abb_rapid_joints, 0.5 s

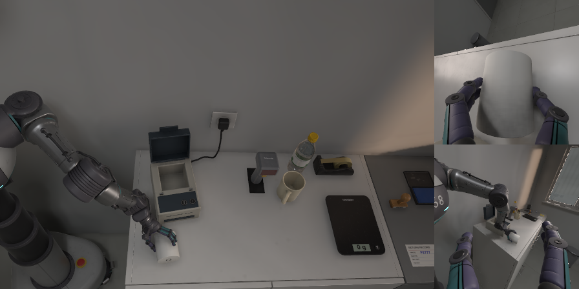R joints 141 81 30 136 11 -30 -32, 253 -95 365, 16 98 -7, 95 -13 28, 83, tips 0 -50 96, 8 49 97, -8 49 97. L joints 88 -4 -25 87 -16 50 74, 427 270 50, 75 1 -66, -48 -67 -56, 60, tips 0 36 97, 8 -33 97, -8 -36 97. Torso joints 462. Camera 699 4 1159, -30 49 -82, 74 66 12
T_ROB_R: MoveAbsJ [141.4,80.5,30.4,136.2,10.9,-29.6,-32.1], vmax, fine, tool0;
T_ROB_R: g_MoveTo 83.2;
T_ROB_R: Set_thumb [0.0,-49.8,96.1];
T_ROB_R: Set_index [7.6,49.0,96.9];
T_ROB_R: Set_middle [-7.6,49.0,96.9];
T_ROB_L: MoveAbsJ [88.4,-4.0,-24.9,86.9,-15.8,49.9,74.4], vmax, fine, tool0;
T_ROB_L: g_MoveTo 59.5;
T_ROB_L: Set_thumb [0.0,36.4,96.5];
T_ROB_L: Set_index [7.6,-33.4,97.3];
T_ROB_L: Set_middle [-7.6,-35.5,96.8];
Set_torso [462.0];

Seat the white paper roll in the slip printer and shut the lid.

T_ROB_R: MoveAbsJ [141.5,80.6,30.3,136.3,10.8,-29.6,-32.1], vmax, fine, tool0;
T_ROB_L: MoveAbsJ [101.2,-5.2,-21.6,100.5,-8.7,47.3,79.6], vmax, fine, tool0;
T_ROB_L: g_MoveTo 44.5;
T_ROB_L: Set_thumb [0.0,6.3,90.9];
T_ROB_L: Set_index [7.6,-10.6,94.4];
T_ROB_L: Set_middle [-7.6,-9.4,93.6];
